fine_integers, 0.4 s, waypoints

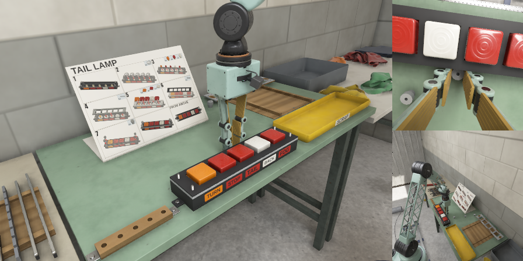R 652 -69 36, 0 0 -100, 66 75 0, 24. Base. Camera 606 619 444, 19 -86 -46, -98 -19 -5
65195,-6870,3633,-11124,-29377,-63,2443,0,0,0

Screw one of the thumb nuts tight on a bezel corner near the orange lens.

66145,-5610,11082,-11124,-29377,-63,2040,5,12,1
